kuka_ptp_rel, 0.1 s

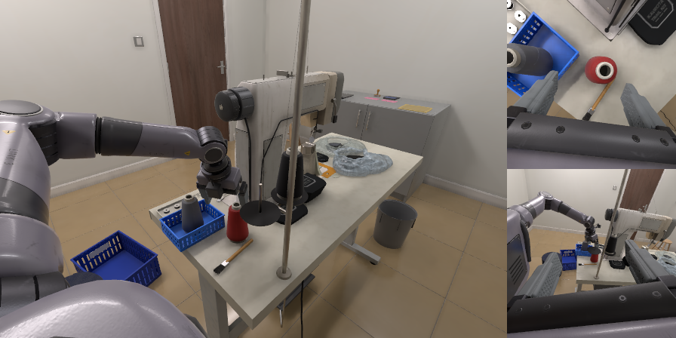R joints 52 9 3 130 -87 91 -18, 326 -78 463, 11 99 -7, 93 -8 35, 94. L joints -35 104 23 102 -100 63 55, 447 516 146, 31 21 -93, 52 -86 -2, 94. Torso joints 336. Camera 121 66 529, 61 64 -46, 72 -69 0

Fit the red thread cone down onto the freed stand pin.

R: PTP_REL {A1 -0.04, A2 0.03, A3 0.08, A4 -0.01, A5 0.06, A6 0.02, A7 -0.04}
L: PTP_REL {A1 -4.31, A2 2.72, A3 0.42, A4 -2.35, A5 0.75, A6 -3.80, A7 1.18}
